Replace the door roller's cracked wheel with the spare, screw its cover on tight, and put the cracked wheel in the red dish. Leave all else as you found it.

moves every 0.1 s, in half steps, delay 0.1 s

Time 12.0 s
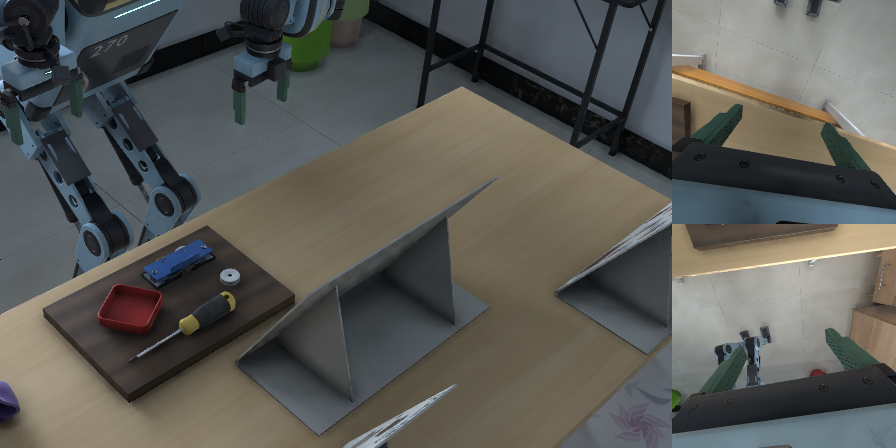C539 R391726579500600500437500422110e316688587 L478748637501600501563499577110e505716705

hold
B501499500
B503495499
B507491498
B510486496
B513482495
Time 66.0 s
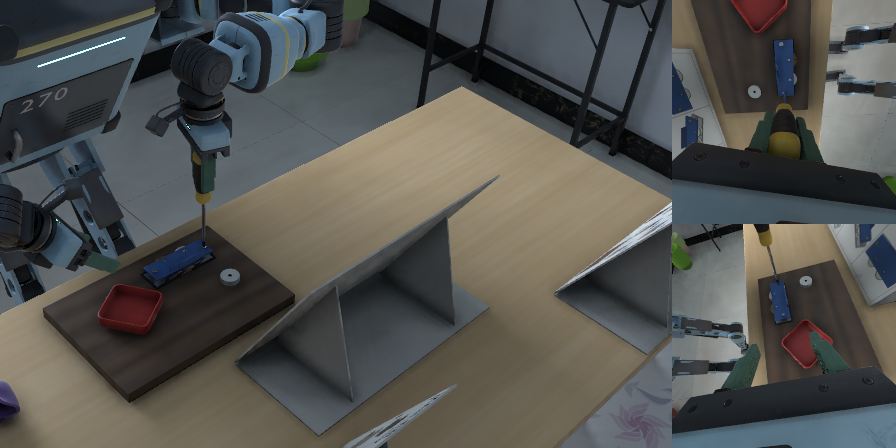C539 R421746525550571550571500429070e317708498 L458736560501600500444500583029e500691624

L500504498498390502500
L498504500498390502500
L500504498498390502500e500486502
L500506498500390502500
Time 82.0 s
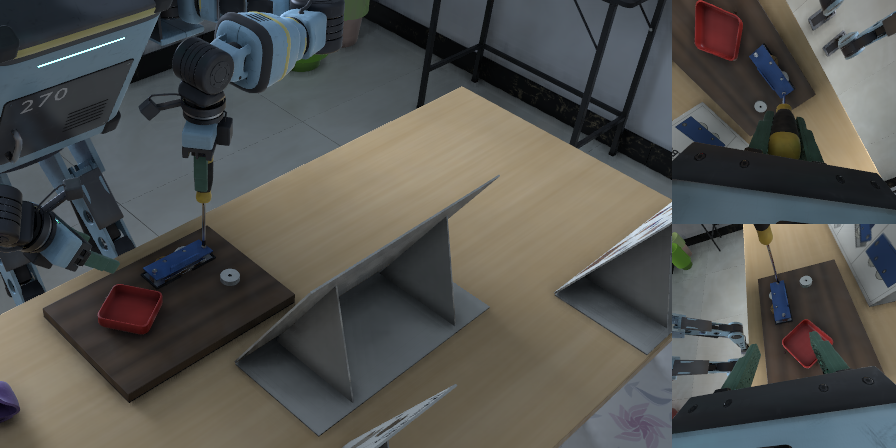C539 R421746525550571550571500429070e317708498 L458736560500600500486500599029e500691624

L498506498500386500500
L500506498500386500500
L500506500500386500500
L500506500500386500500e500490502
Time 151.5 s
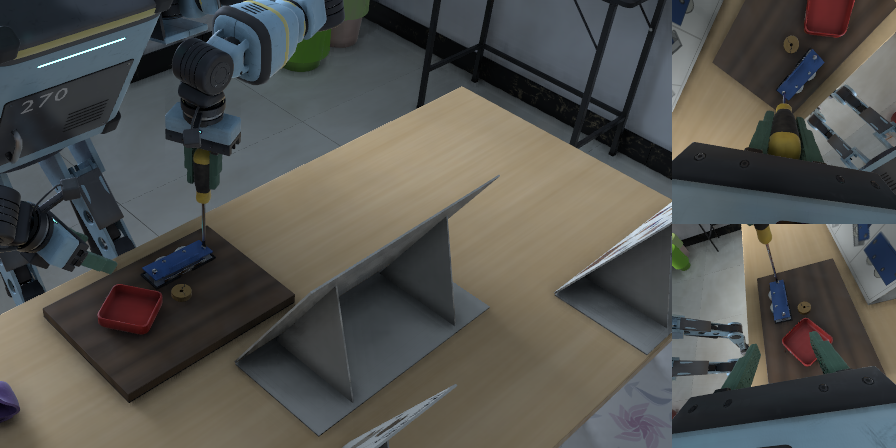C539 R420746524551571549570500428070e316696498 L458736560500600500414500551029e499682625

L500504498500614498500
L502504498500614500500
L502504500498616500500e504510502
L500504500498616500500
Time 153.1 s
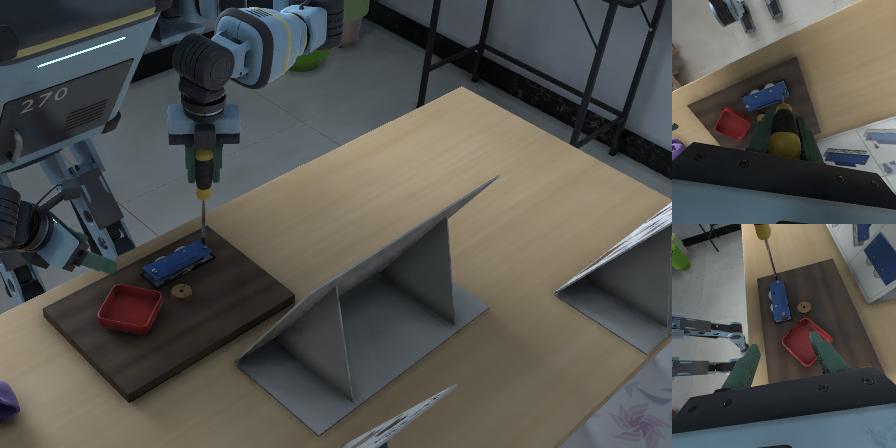C539 R420746524551571549569500428070e316696498 L458734561500600500597500525029e500690624

L500498500500390502500
L500498500500390502500e500486504
L500500500500390500500
L500500500500388500500e498480504
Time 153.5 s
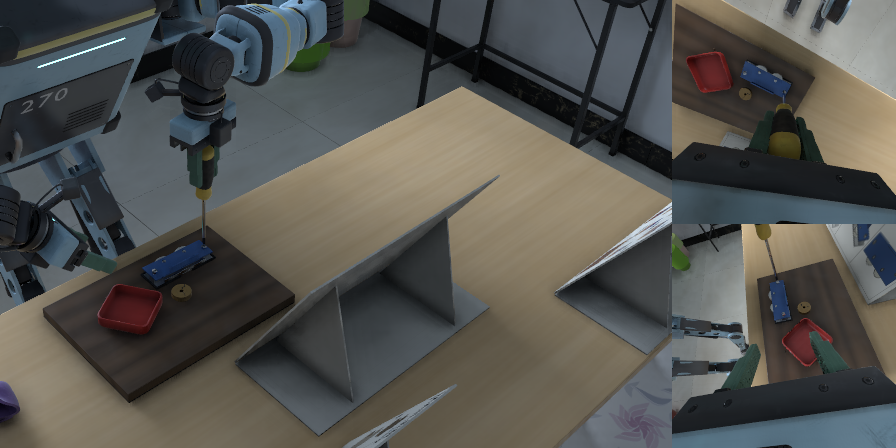C539 R420746524551571549569500428070e316696498 L458734560500600499545501589029e500687624

L498502500500388502500
L500498500500388502500
L500498500502388502500
L500500500502388502500e496480502
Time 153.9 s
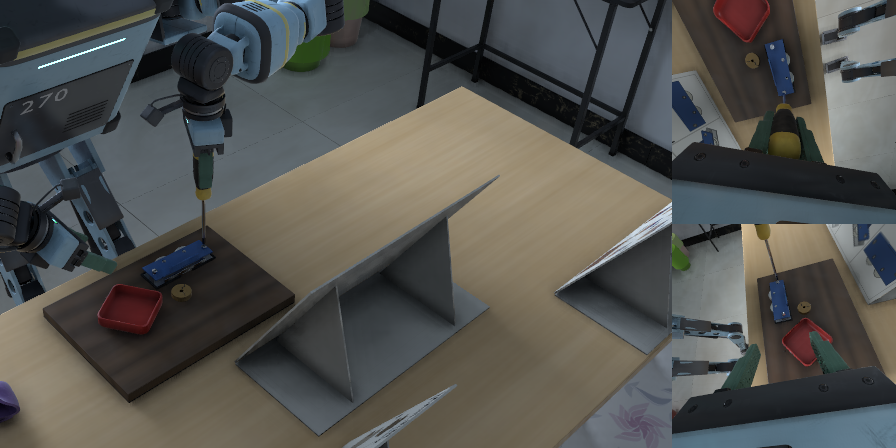C539 R420746524551571549570500428070e316696498 L458734560500600500453500588029e499683625

L500500500500388500500
L500498500500390500500
L500500500500388500500
L500500500500390500500e496480504
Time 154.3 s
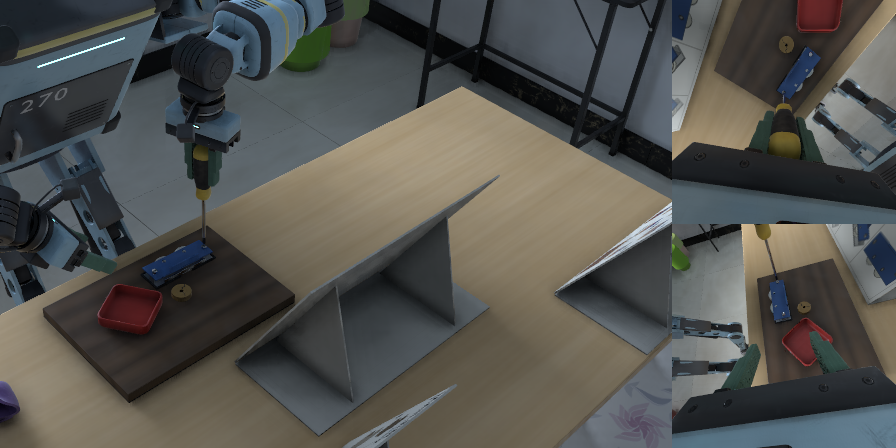C539 R420746524551571549569500428070e316696498 L458734560500600500405500532029e499680625

L500500500500388500500
L500498500500388500500
L500500500502390502500e492480499
L500500500500388502500
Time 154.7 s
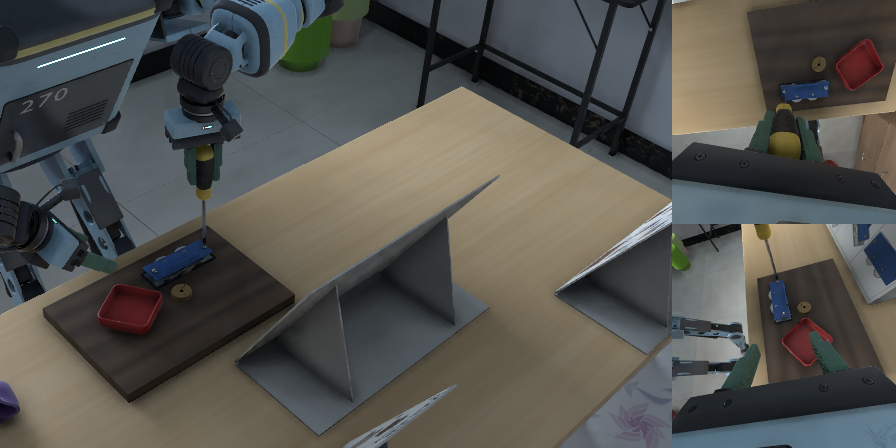C539 R420746524551571549570500428070e316696498 L458734560500600500420500441029e497674626

L500500500500388500500
L500498500500388500500e490472503
L500498500500396500500
L500498500500436502500
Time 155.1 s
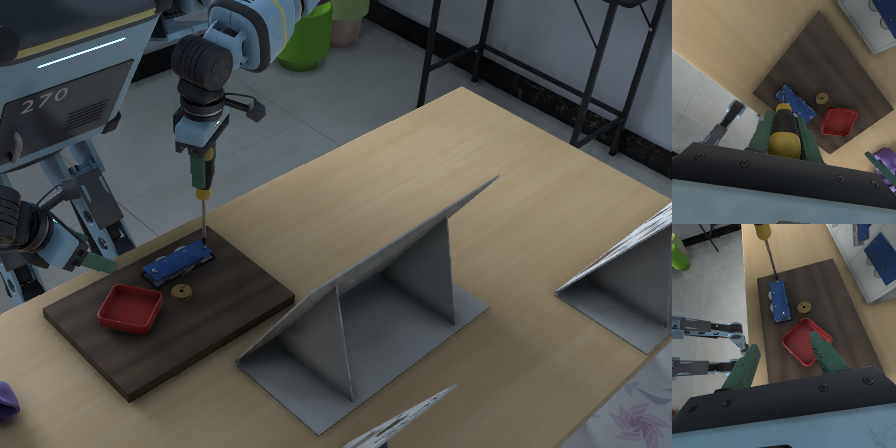C539 R420746524551571549570500428070e316696498 L458734560500600500481500402029e496670626

hold
L502500500500496500500
L500500500
hold
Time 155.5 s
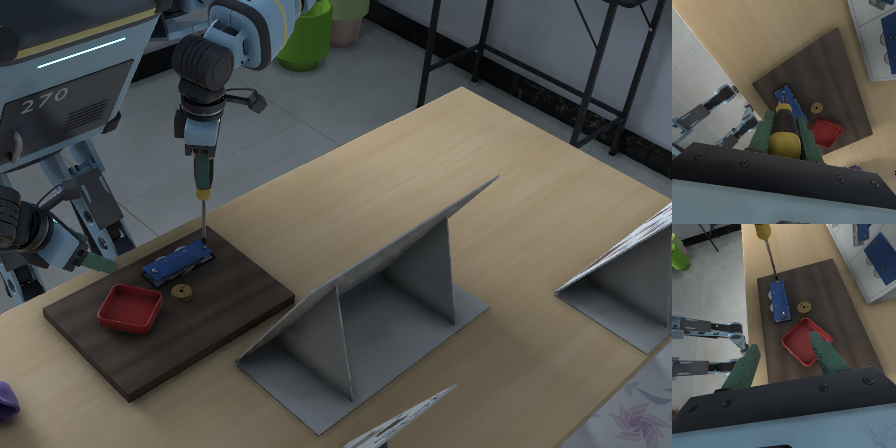C539 R420746524551571549569500428070e316696498 L458734560500600500500500400029e495669627

hold
hold
L500510500
L500518500500508500500
L500514502500548500500
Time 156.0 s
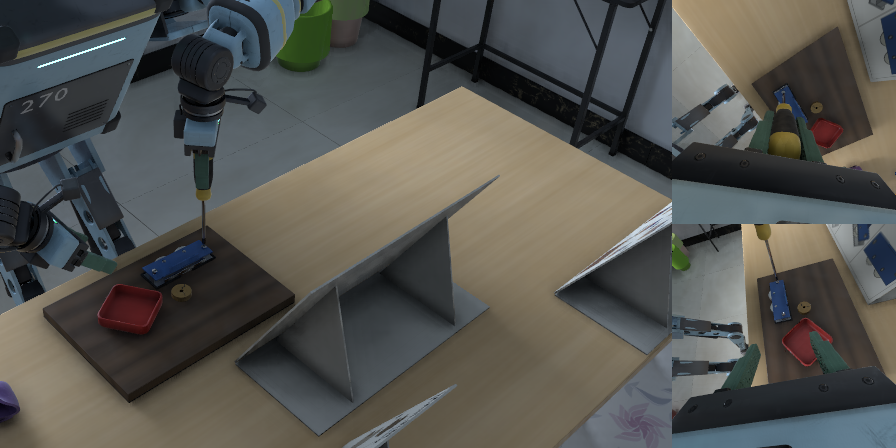C539 R420746524551571549569500428070e316696498 L458735560500600500500500400029e495669626

L500504500500590500500
L500504500500610500500
L500504500500614500500e504520494
L500504500500614500500
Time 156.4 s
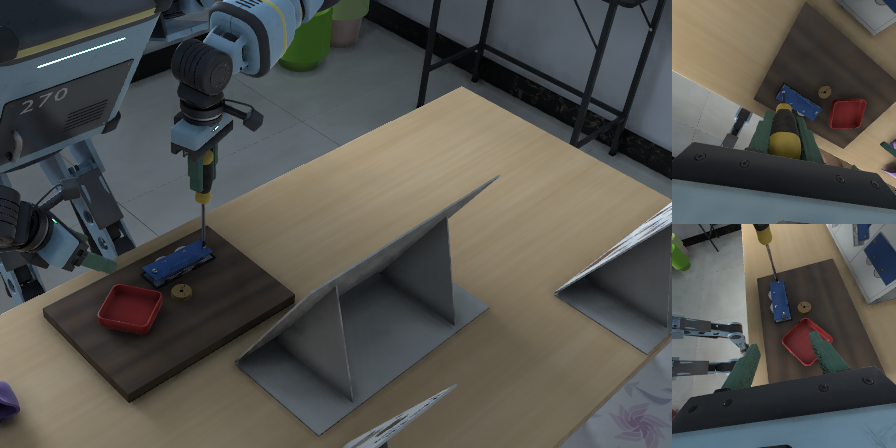C539 R420746524551571549569500428070e316696498 L458736560500600500445500416029e497674626

L500504500500614500500
L502504500500616500500
L502504500498616500500e506518500
L500504500498614500500
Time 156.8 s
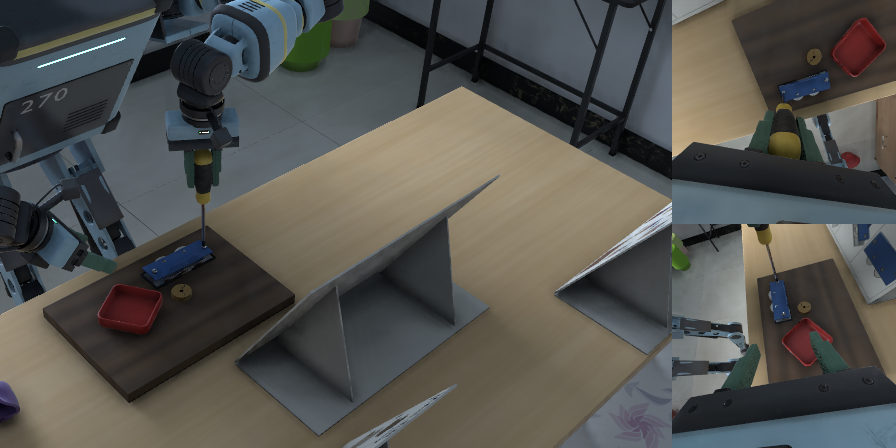C539 R420746524551571549569500428070e316696498 L458736560500600500400500499029e498679625

L500504500498614498500
L500504500498614498500
L502504500498614500500e504514500
L502504498498614500500
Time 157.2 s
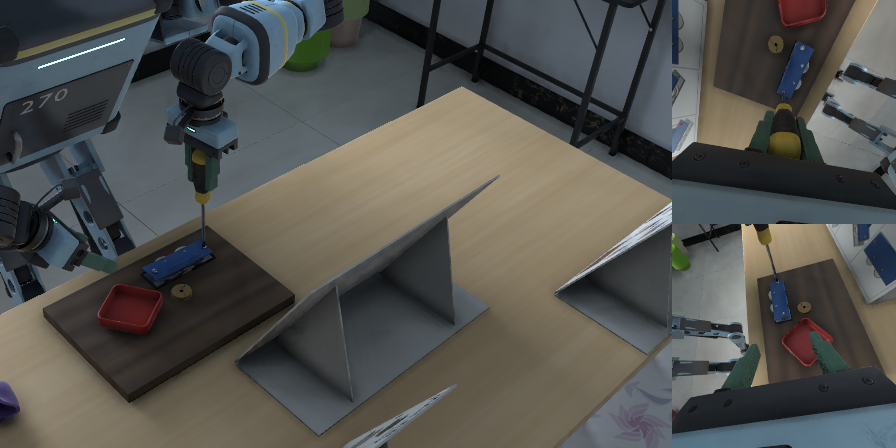C539 R420746524551571549570500428070e316696498 L458736561500600500435500576029e499682625

L500504498498614500500
L500504498498614498500
L500504498498614500500
L502504498498614500500e502510500
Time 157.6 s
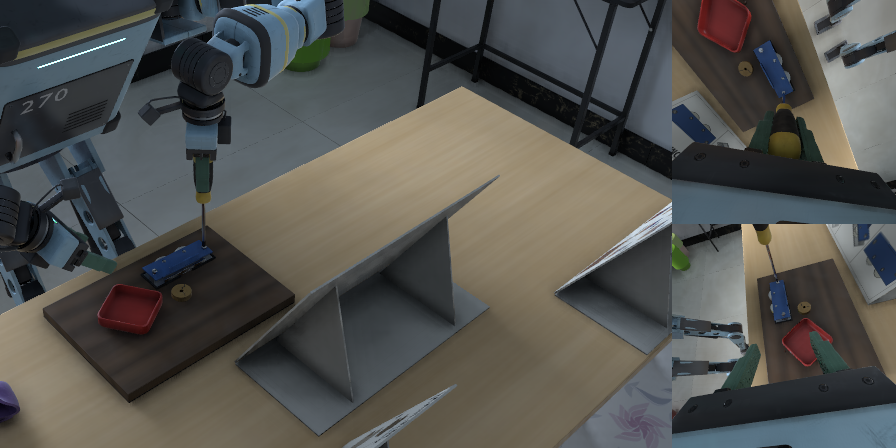C539 R420746524551571549569500428070e316696498 L458736561500600500505500600029e500685625

L500504498498614500500
L500504498498616500500
L500504498498616500500
L500504498498614500500
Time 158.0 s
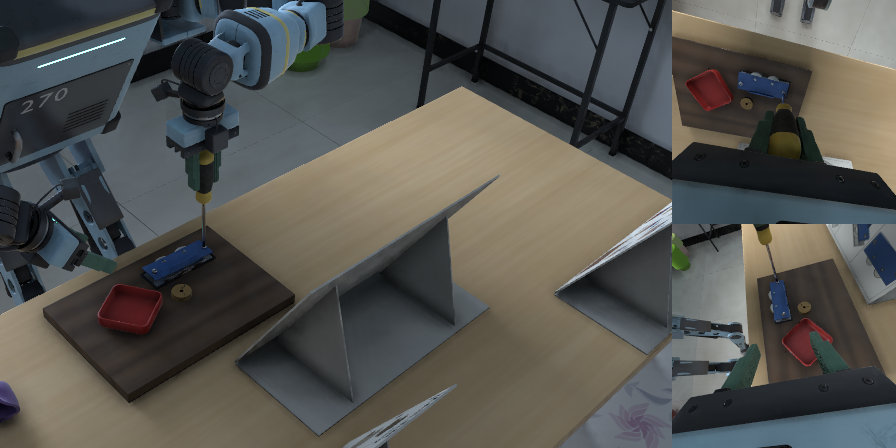C539 R420746524551571549569500428070e316696498 L458737561500600500579500561029e500688624

L500502500498604500500e500508498
L500494500500558500500
L500486500500498500500
L500486500500444502500
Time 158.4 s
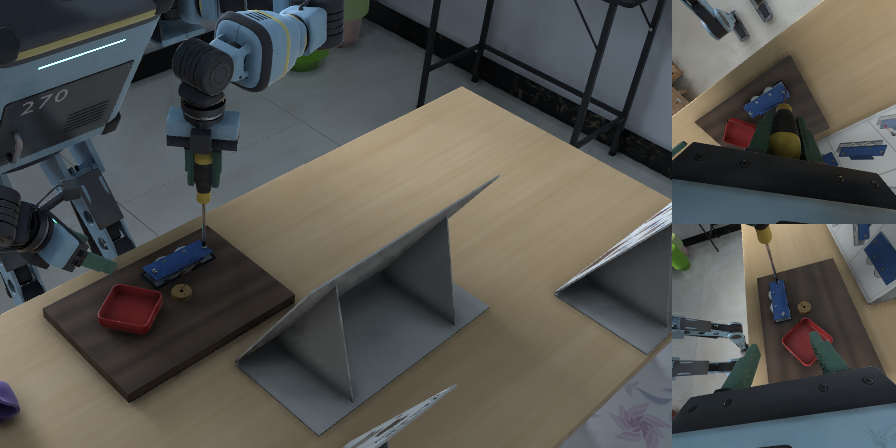C539 R420746524551571549569500428070e316697498 L458736561500600500600500497029e500690624

L498494500500408502500
L500498500500392500500e498484502
L500500500500390500500
L500500500500388502500
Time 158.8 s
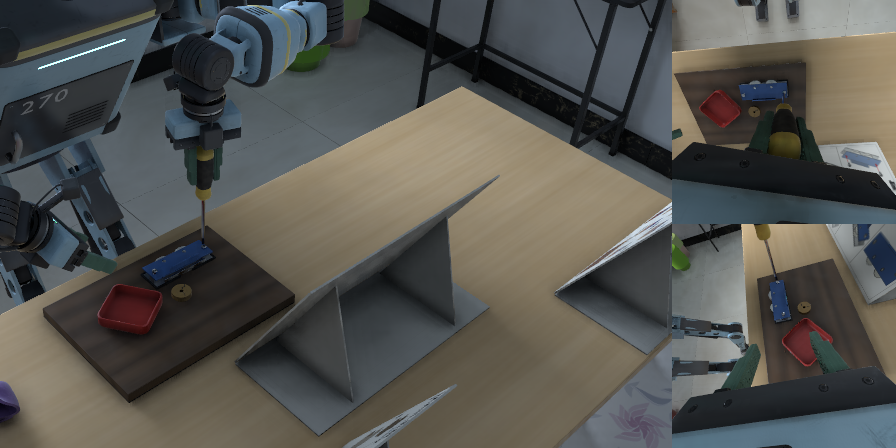C539 R420746524551571549569500428070e316696498 L458734561500600500584500554029e500687624

L500500500502390502500e498486502
L500498498500390500500
L498500500500388500500
L498500500500388502500e498482504
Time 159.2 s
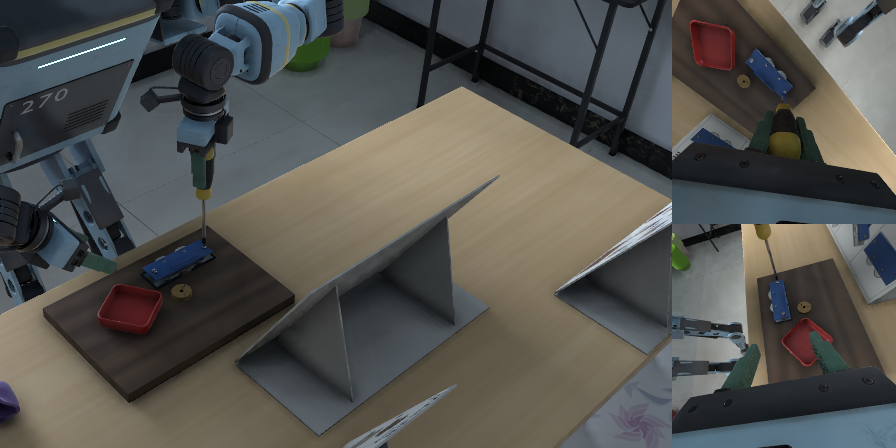C539 R420746524551571549570500428070e316696498 L458734560500600500514500599029e500684625

L500498500500390502500
L500498500500388500500
L500500500500388500500
L500500500500388500500e494478502
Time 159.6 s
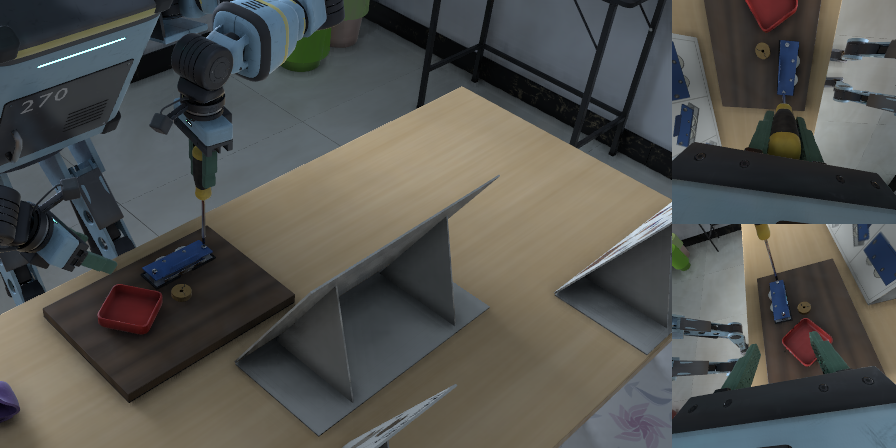C539 R420746524551571549569500428070e316696498 L458735560501600500427501568029e499680625

L500500500500388502500
L500500500500388502500
L502500500502388500500e494480502
L500498500502388500500
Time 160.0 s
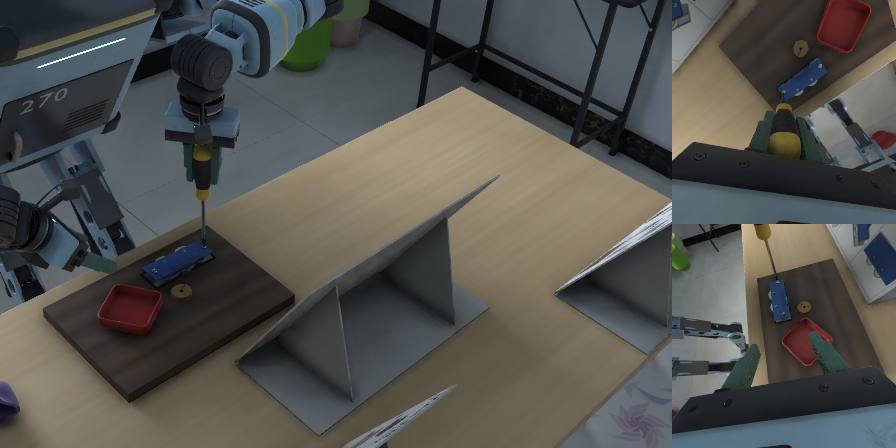C539 R420746524551571549570500428070e316696498 L458735560500600500401500489029e498675626

L500498500500388500500
L500500500500390500500e492476503
L500500500500388502500
L500498500500388502500
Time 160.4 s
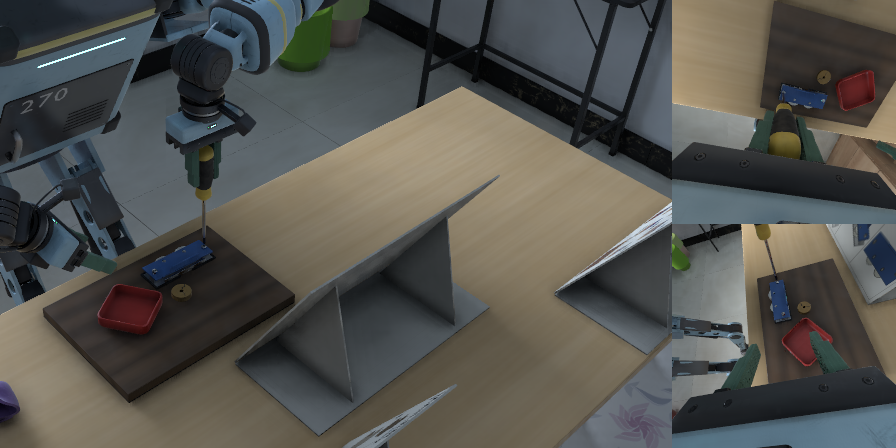C539 R420746524551571549569500428070e316696498 L458735560500600500435500424029e496672626

L500500500500398500500e490474503
L500500500500438500500
L500500500502478500500
hold
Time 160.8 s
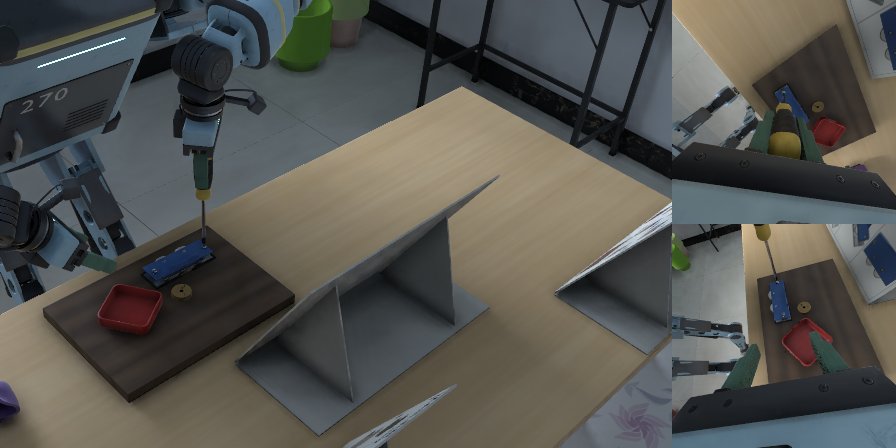C539 R420746524551571549569500428070e316696498 L458734560500600500500500400029e494667627

L500500500500500500500
L500498500
hold
hold
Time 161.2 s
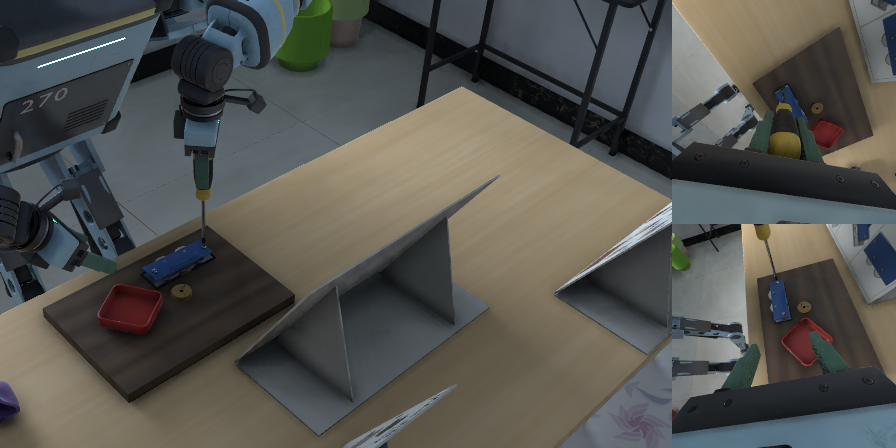C539 R420746524551571549569500428070e316696498 L458734560500600500501500400029e494667627

hold
L500510500
L500518500500508500500
L500514500500546500500
L500504500500586500500
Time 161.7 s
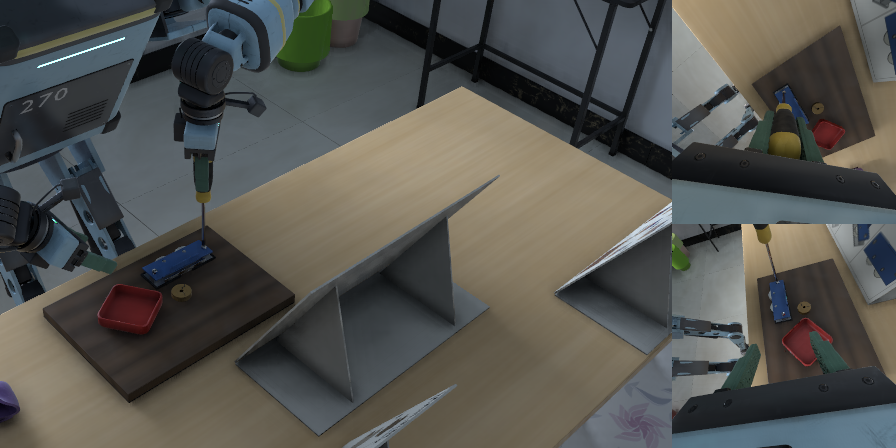C539 R420746524551571549569500428070e316696498 L458736560500600500498500400029e495668626

L500504500500602500500
L500504500500608500500e508520499
L500504500498608500500
L500504500498608500500
